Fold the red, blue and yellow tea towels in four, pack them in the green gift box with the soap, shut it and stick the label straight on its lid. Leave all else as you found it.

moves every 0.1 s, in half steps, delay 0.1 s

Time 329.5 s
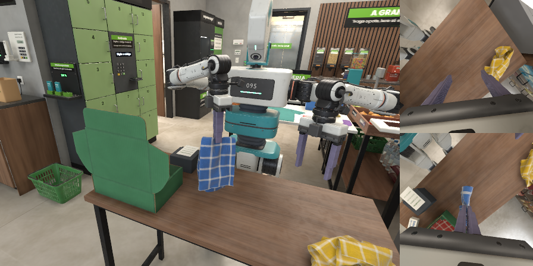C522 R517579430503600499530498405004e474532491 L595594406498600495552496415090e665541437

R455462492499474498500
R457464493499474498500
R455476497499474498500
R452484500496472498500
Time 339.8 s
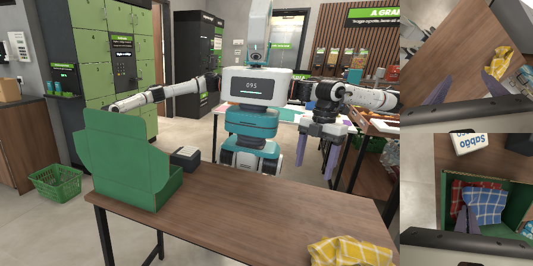C522 R422628450522594473587469462004e444558534 L595595406498600495552496415090e665541437

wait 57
R498504501502500503500
R496508501502500506500
R496510501502500506500
R495510504504502505510
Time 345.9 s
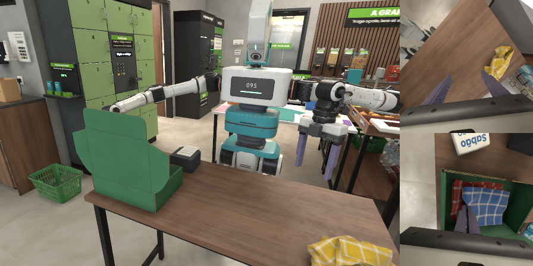C522 R421629450519595474588472462004e444558534 L595595406498600495552496415090e665541437

R497506502502500503506
R497502502501500502516
R496498501500500500500
R496498501500500500511
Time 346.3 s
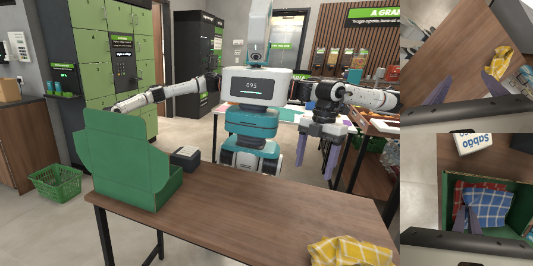C522 R421630451517596476588474461009e444558534 L595595406498600495552496415090e665541437

R498498501
R498496501
R497496502
R497496502
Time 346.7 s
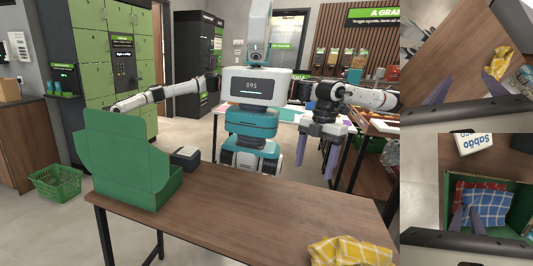C522 R420629451517596476589474461020e444558534 L595595406498600495552496415090e665541437

R494488502
R492478503501500502500
R492476506502500503500
R492476506502500503500
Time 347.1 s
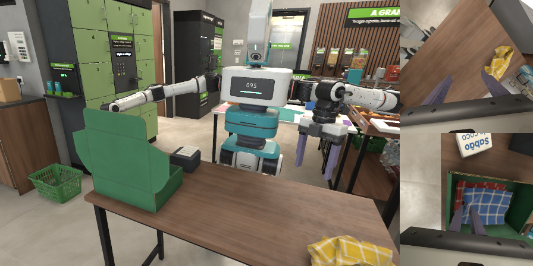C522 R419626452516596476589475461020e443557534 L595595406498600495552496415090e665541437

R492476503502498503500
R495474504504498502504
R505466506505500503500
R515458509508500507507
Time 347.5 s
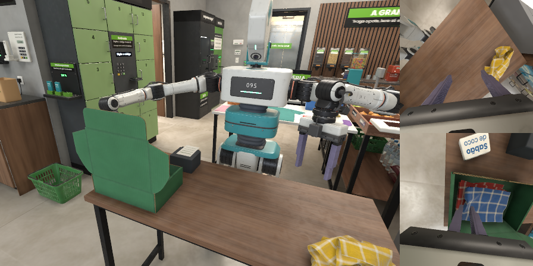C522 R417620453514597479589478461020e443554534 L595595406498600495552496415090e665541437

R520452510509500508500
R522452508509500508504
R522452508508498507500
R525454509508498507503e497474500
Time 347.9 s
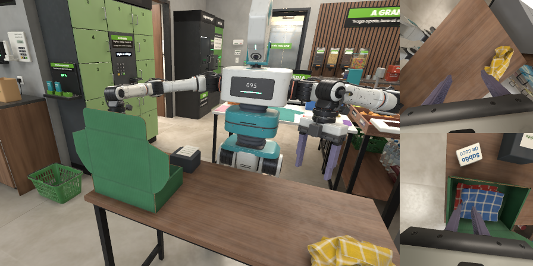C522 R422610455508599485591486460030e442550535 L595595406498600495552496415090e665541437

R542460508509496505500
R559466507508492504503
R565470505507490502500
R565470505505490503503
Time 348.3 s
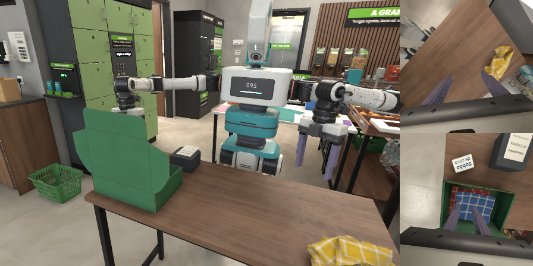C522 R434600457504600491593493464036e442546536 L595595406498600495552496415090e665541437

R568470505505490503500
R566470507507492502503
R565468505507492502500
R566468504507490502503
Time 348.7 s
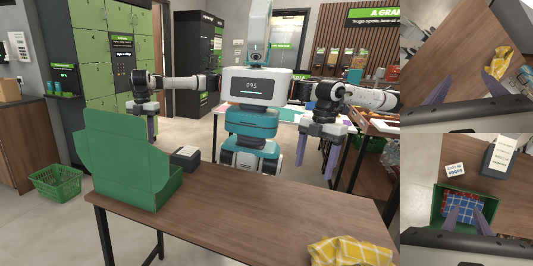C522 R448593458501600496595498470042e442543533 L595595406498600495552496415090e665541437

R568468505507490502500
R562470505506492501500e509480475
R537482502504494499500
R511496501
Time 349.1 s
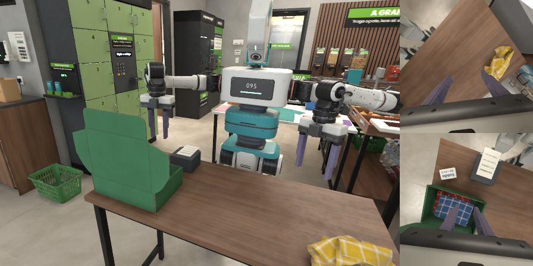C522 R461587459500600500597500476045e444540529 L596595406498600495552496415090e665542437

hold
hold
L496512475500506500494e491498495
L493524449500512500489e481502489
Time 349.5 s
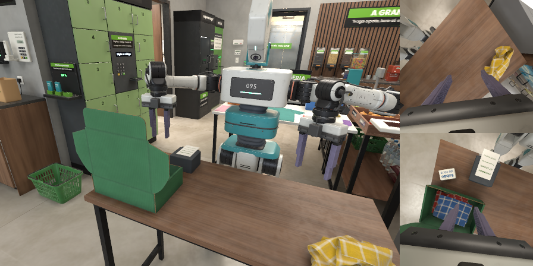C522 R461587459500600500597500477045e444540529 L595595404498600495550496414090e664541436

L492530441500516500500e475504487
L492530441497516500489
L492526441497514500500
L493526442497514500495
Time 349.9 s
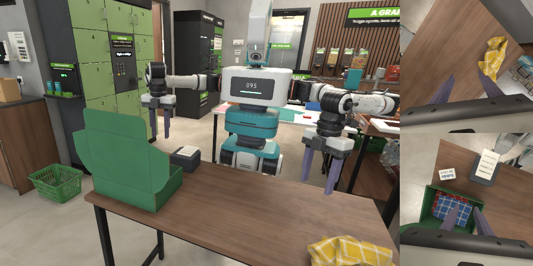C522 R461587459500600500597500477045e444540529 L593602390498600495540496408074e658543433

L492528441497516500500
L492526441497516500495
L491526443497514500500
L492528445497514500500
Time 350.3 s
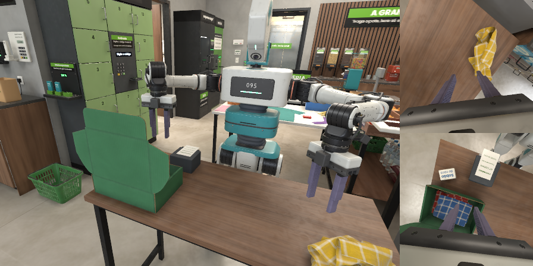C522 R461587459500600500597500477045e444540529 L591608377497600494529495404064e650545430

L494530457498510501500
L492532471498506501497
L494534477499504498500
L496532478499504498500
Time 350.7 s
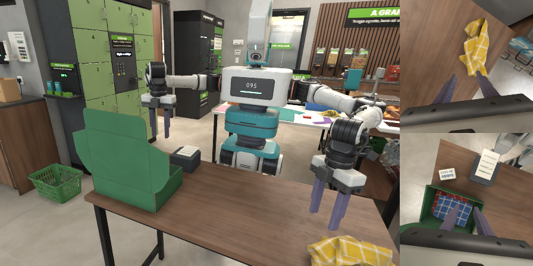C522 R461587459500600500597500477045e444540529 L590614370497600494523495403061e645548429

L496534478500504500500
L494534479498504501500
L497528487
L499524496
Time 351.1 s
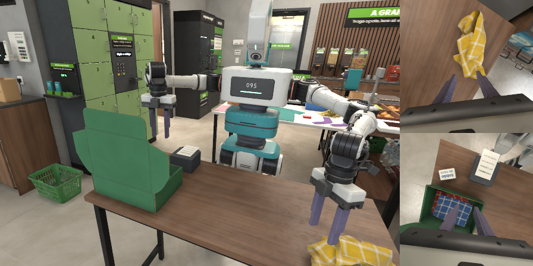C522 R461587459500600500597500477045e444540529 L589622366497600494520495402061e639551428

L500522500
L500524500
L500524500
L500522500
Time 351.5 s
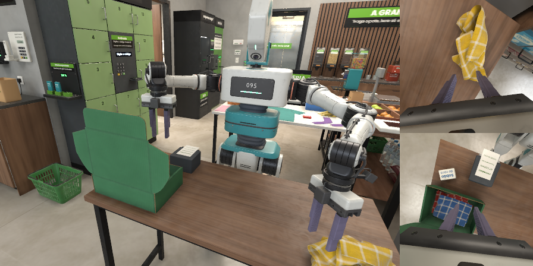C522 R461587459500600500597500477045e444540529 L589627366497600494520495402061e638553428

L500512500
L500504500
hold
hold
L500508500500500500495e500494500
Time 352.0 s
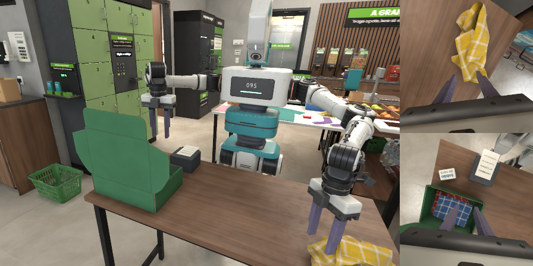C522 R461587459500600500597500477045e444540529 L589629366497600494520495402061e638555428

L500514500499500498491e496498498
L499514498
L499514498
L500510500
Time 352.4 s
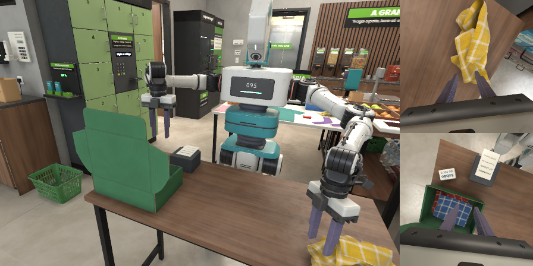C522 R461587459500600500597500477045e444540529 L589632365498600493520494402052e637555428

hold
hold
L502500499500500500491
hold
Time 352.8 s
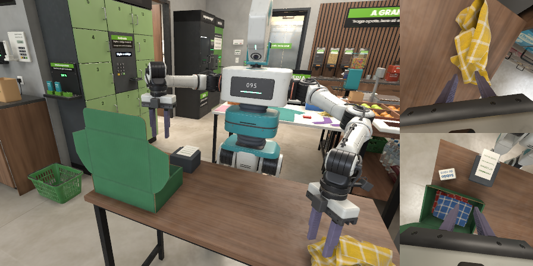C522 R461587459500600500597500477045e444540529 L589633365498600493520494402043e637555428

hold
L500500500500500500492
hold
L500500500500500500491
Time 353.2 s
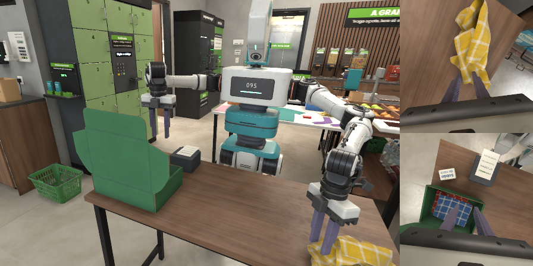C522 R461587459500600500597500477045e444540529 L589633365498600493520494402035e637555428

hold
L499502498500500500491
hold
hold
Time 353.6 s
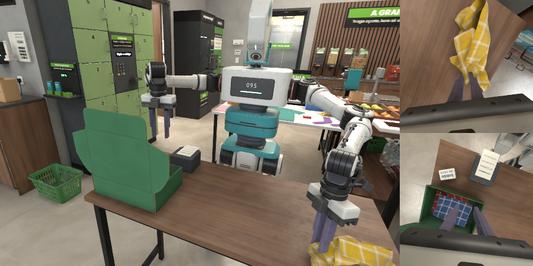C522 R461587459500600500597500477045e444540529 L589633365498600493520494402017e637555428

hold
L500500500500500500492
hold
L502500499500500500495
L502500499500500500495
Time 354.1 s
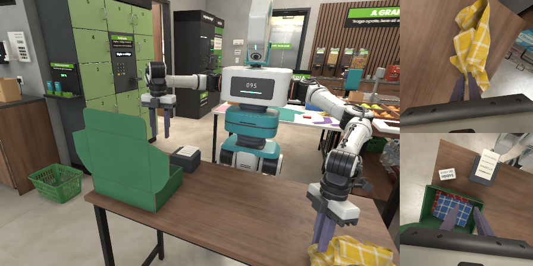C522 R461587459500600500597500477045e444540529 L589633365498600493520494402004e637556428

hold
L500502500
hold
hold
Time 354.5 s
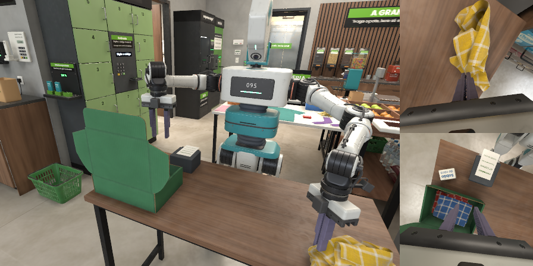C522 R461587459500600500597500477045e444540529 L589633365498600493520494402003e637556428

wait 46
L500498500
hold
hold
hold
L500494500
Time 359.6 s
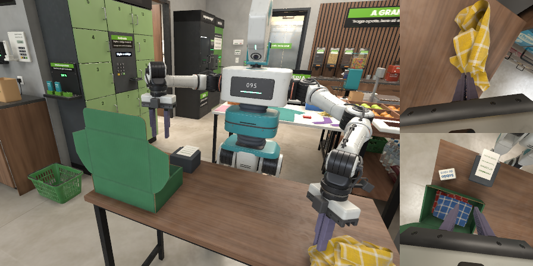C522 R461587459500600500597500477045e444540529 L589633365498600493520494402003e637556428

L501490502
L500488503
L500488503
L501488502
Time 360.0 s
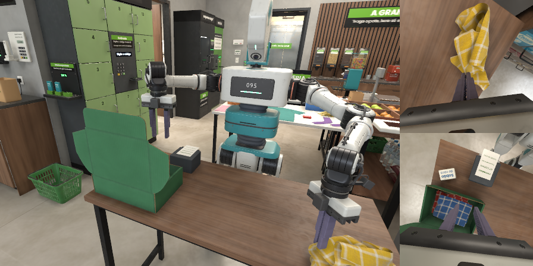C522 R461587459500600500597500477045e444540529 L589631365498600493520494402003e637555428

L501488502503502500500
L502476506
L502462509500502500500
L503454510497502500500
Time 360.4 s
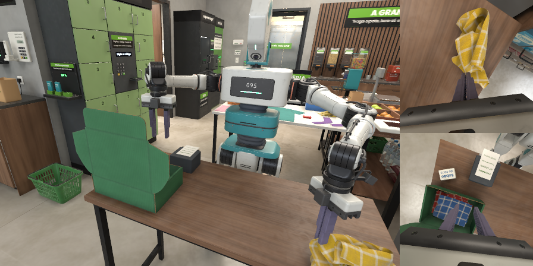C522 R461588459500600500597500477045e444540529 L590625366497600494519495402003e640552428

L505456509498504501500
L503456508
L503456510500502500500
L503456510499502498500
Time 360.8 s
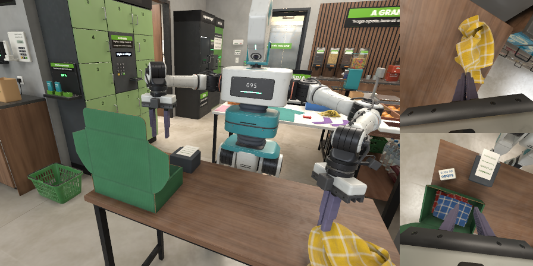C522 R461587459500600500597500477045e444540529 L590617368497600493517494402003e643549429

L505456509500504500500
L503456510e511474501
L500456510500502500500
L495450514499504498500
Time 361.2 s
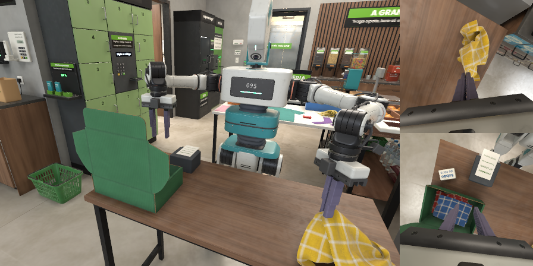C522 R461588459500600500597500477045e444540529 L591607370496600493515493401003e646545429

L491444517497508500500
L489442521498508501500
L489442521500508500500
L488444520499508498500
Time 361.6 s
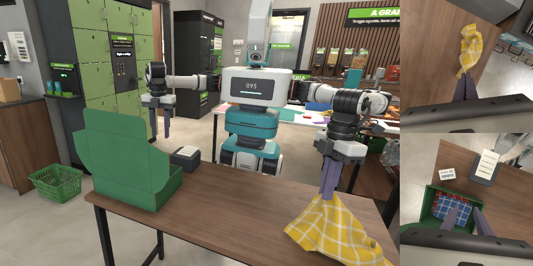C522 R461587459500600500597500477045e444540529 L589594375496600491510491401003e648540430

L486444521497508500500
L487442523498508501500
L490442520500506500500
L488442520499508498500
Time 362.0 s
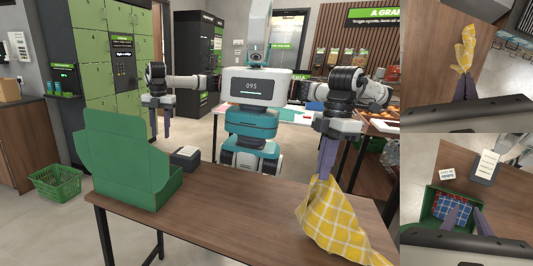C522 R461587459500600500597500477045e444540529 L587581379495599490504490401003e647536430

L486442521497508500500e494470502
L489442521498508501500e494470502
L490444520500508500500e494470505
L488444520499508498500e489466506
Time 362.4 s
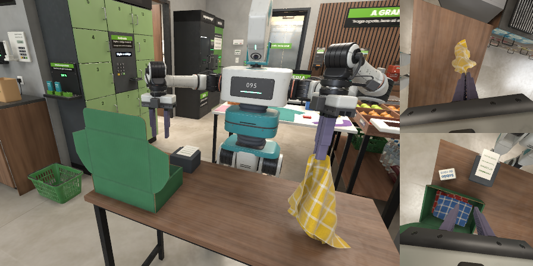C522 R461587459500600500597500477045e444540529 L584569384495599489498488401003e646529430

L484444522497508500500e491462507
R500498500 L475454530500508500500e489462509
L466466534500508500500e483462508
L460472536499508498500e479468506
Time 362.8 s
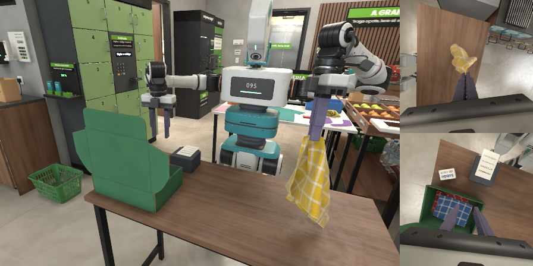C522 R461587459500600500597500477045e444540529 L579558390494599488492487401003e644521432

L461472538499510498500e477468506
L461472538500510500500e479466509
L461472538500510500500e476470508
L461470538500510497500e472470509
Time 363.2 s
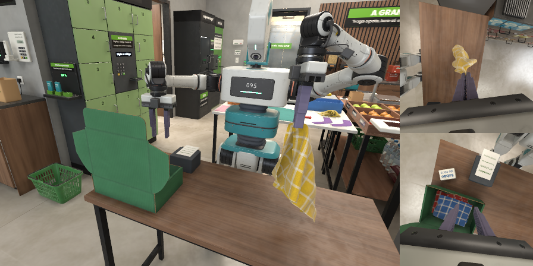C522 R461587459500600500597500477045e444540529 L570551399494599487483486402003e638512434

L461472538500510497500e470464513
L461472538500510500500e473468514
R500500500 L461470538500510500500e470476511
L461470538500510500500e469474512
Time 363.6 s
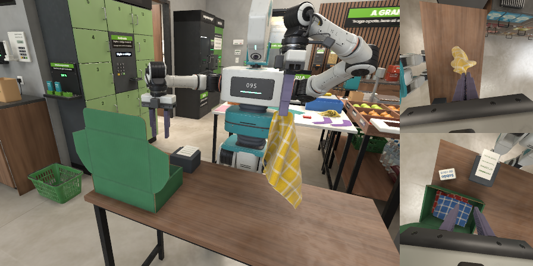C522 R461587459500600500597500477045e444540529 L562545407495599488477487404003e633507436

L460472539500510500500e469466519
L460472539499508498500e468468520
L461474538499508498500e464476516
L462484532502508499500
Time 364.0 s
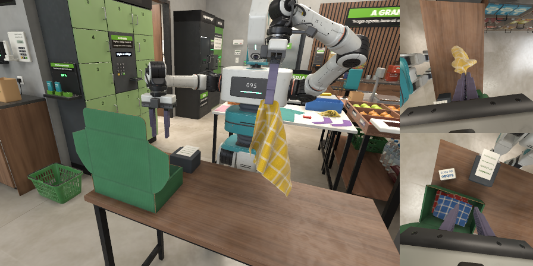C522 R461587459500600500597500477045e444540529 L553539415495599487470486406003e625500440

L463496527503506500500
L461502525502504499500
L466504524502504499500
L478502514
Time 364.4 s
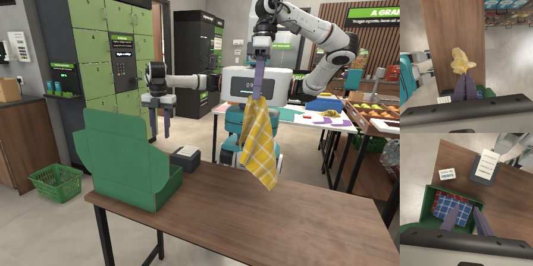C522 R461587459500600500597500477045e444540529 L544538422495599489465488407003e616498442

hold
hold
hold
hold
